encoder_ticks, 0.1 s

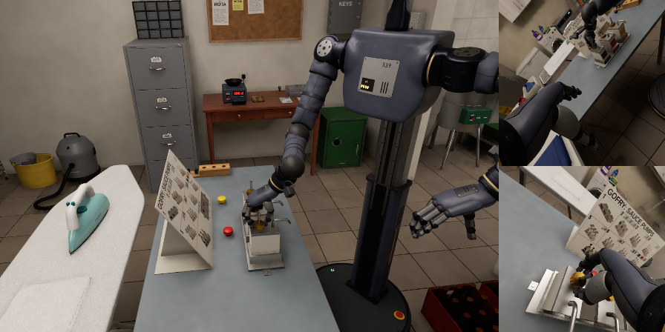R joints 27 3 -42 80 -16 -91 79, 557 -91 154, 0 1 -100, 75 -66 -1, 26, tips 14 26 124, 24 68 125, 5 67 124, -10 42 56, -22 41 51. L joints 74 91 -91 109 113 -46 -51, 419 381 327, 0 0 -100, -57 82 0, 96, tips 15 12 123, 21 -106 124, 4 -106 125, -13 -107 122, -28 -104 102. Torso joints 935. Base. Camera 1128 551 807, -57 -68 -46, -76 65 -2
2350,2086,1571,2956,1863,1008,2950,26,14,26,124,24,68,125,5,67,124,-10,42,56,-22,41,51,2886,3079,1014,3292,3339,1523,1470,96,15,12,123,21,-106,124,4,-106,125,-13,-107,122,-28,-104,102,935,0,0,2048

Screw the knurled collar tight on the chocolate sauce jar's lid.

2427,2004,1575,2791,1860,868,3216,12,18,47,118,22,57,122,5,58,121,-10,42,56,-21,41,51,2886,3078,1014,3291,3339,1523,1470,96,15,12,123,21,-106,124,4,-106,125,-13,-107,122,-28,-104,102,935,0,0,2048
